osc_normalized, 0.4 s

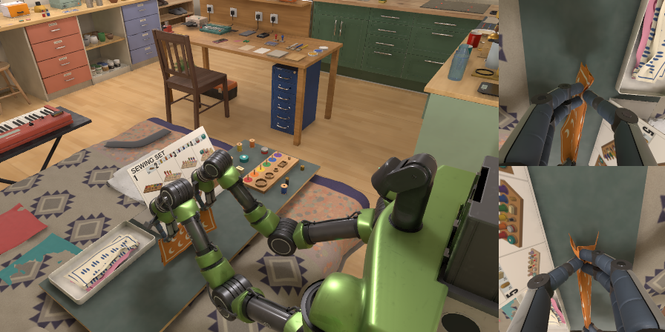R 736 -102 149, 6 0 -100, -100 3 -6, 0, tips 0 -7 145, 12 5 146, -12 5 146. L 740 89 148, 6 0 -100, 100 3 6, 0, tips 0 10 146, 12 -6 147, -12 -5 147. Base. Camera -5 667 1042, 47 -68 -56, -83 -56 -1

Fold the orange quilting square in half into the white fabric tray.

[0.004, 0.002, 0.016, -0.001, -0.005, -0.001, 1.00, 0.000, 0.000, 0.000, 0.000, 0.000, 0.000, 0.000, 0.000, 0.000, 0.002, 0.000, 0.011, -0.001, -0.006, 0.003, 1.00, 0.000, 0.000, 0.000, 0.000, 0.000, 0.000, 0.000, 0.000, 0.000, 0.000, 0.000, 0.000]
